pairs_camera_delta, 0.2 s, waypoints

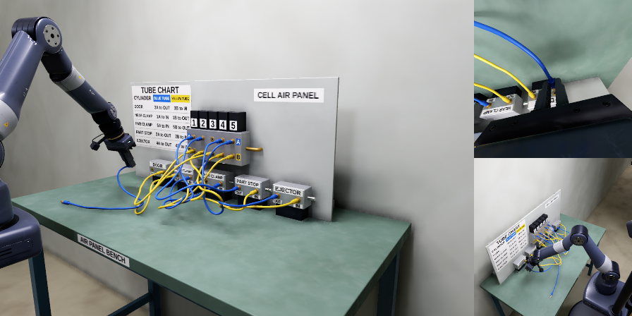R -414 21 1341, 24 80 55, -85 -9 51, 12. Base. Camera 390, -1 -98 -20

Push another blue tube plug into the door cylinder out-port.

position x=+20 y=+1 z=+22 rotation rx=+0.0 ry=+5.7 rz=+1.2 grip=-12 | base forward=+0 left=+0 turn_left=+0.0
